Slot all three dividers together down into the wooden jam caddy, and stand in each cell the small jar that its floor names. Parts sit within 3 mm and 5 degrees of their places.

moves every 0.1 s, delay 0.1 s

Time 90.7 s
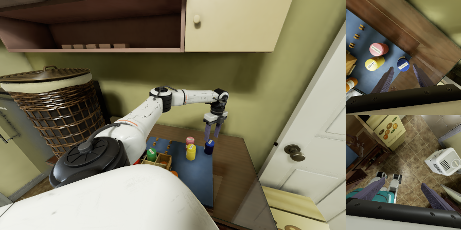C529 R573552205500600500543500410128e567500132 L553617387500600501587500549067e484543358 E565529

L500511500
L500515500
L500517500
L500516500
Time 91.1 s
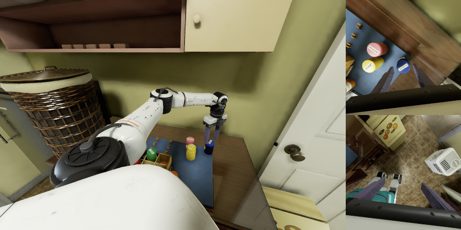C529 R573552205500600500543500410128e567500132 L553623387500600500587500549067e485546357 E565529

L500513500500500500473
L500507500
L500503500
hold
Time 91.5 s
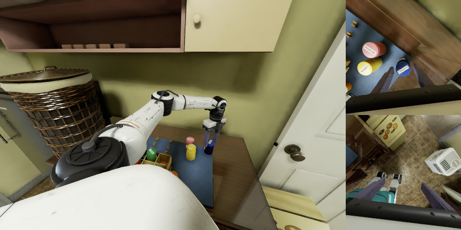C529 R573552205500600500543500410128e567500132 L553626387500600500587500549050e485547357 E565529

hold
hold
hold
L500490500500500500490
L500478500
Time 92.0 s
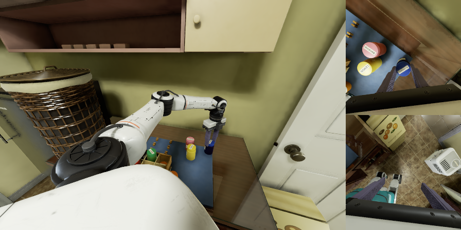C529 R573552205500600500543500410128e567500132 L553625387499600500587500549048e485547357 E565529

L500463500
L496452498
L488449495
L479454491
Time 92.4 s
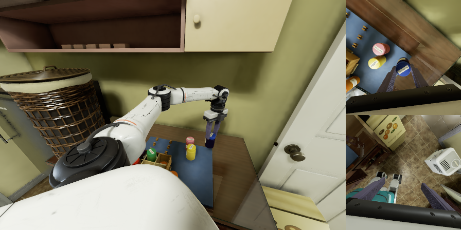C529 R573552205500600500543500410128e567500132 L551607386500600501587500549048e481540358 E565529

L468466487
L459478483
L453489481
L451495479
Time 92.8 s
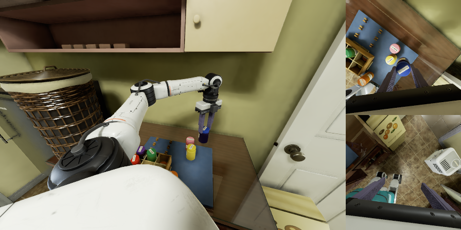C529 R573552205500600500543500410128e567500132 L534597379500600501587499549048e462539359 E565529

L451499479
L451500479
L451500479
L451499479
